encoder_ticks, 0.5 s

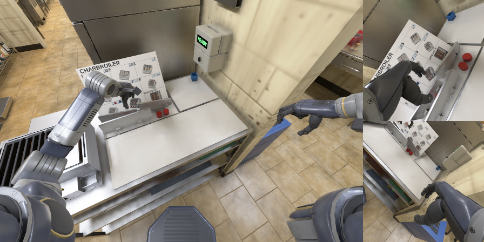R joints 82 59 -48 97 84 -102 -38, 403 -401 237, 0 0 -100, 76 65 0, 58, tips 15 11 125, 24 83 125, 6 84 125, -10 40 66, -21 39 59. L joints 47 58 -63 91 33 -77 21, 601 258 173, 9 12 -99, -99 7 -8, 58, tips 15 -10 124, 23 -83 125, 6 -83 125, -10 -40 66, -22 -39 59. Torso joints 672. Base. Head 0 52. Camera 108 0 646, 61 0 -79, 0 -100 0
2986,2720,1504,3149,3001,888,1616,58,15,11,125,24,83,125,6,84,125,-10,40,66,-21,39,59,2577,2708,1326,3079,2422,1177,2287,58,15,-10,124,23,-83,125,6,-83,125,-10,-40,66,-22,-39,59,672,0,0,2048,2048,2640

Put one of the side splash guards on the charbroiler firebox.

2988,2718,1503,3151,3001,888,1615,58,15,11,124,24,83,125,6,83,125,-10,40,66,-21,39,59,2183,2782,1316,2687,2181,1132,2702,58,15,-10,124,23,-83,125,6,-82,126,-10,-40,65,-21,-39,59,673,0,0,2048,2047,2639
